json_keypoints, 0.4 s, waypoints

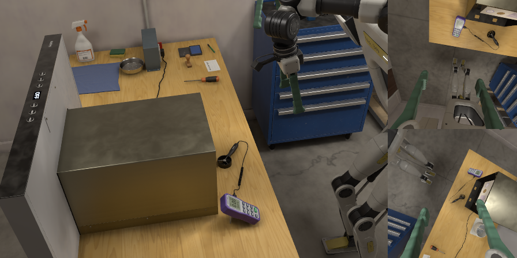R 474 -214 622, 2 28 -96, 81 56 18, 124. L 516 201 571, -19 0 -98, 0 -100 0, 124. Camera 916 1229 1338, -7 -77 -63, -99 14 -6
{"right": {"points": [470.7, -247.9, 737.0, 415.3, -254.1, 608.6, 532.0, -174.0, 635.1]}, "left": {"points": [539.1, 200.8, 689.1, 515.8, 128.6, 571.5, 515.9, 272.6, 571.2]}}

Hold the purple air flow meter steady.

{"right": {"points": [507.7, -247.8, 585.3, 436.8, -254.1, 464.8, 556.0, -174.1, 476.5]}, "left": {"points": [569.7, 200.6, 525.5, 531.9, 129.0, 411.4, 532.1, 273.0, 411.8]}}
